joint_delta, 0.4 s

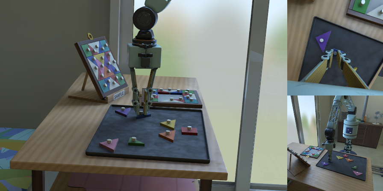R joints 4 65 81 0 34 75, 936 -71 799, 0 0 -100, -98 -18 0, 17. Torso joints 242. Camera 863 1669 1293, 4 -97 -25, -100 -5 4

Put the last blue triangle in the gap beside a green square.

R500491504500504500492
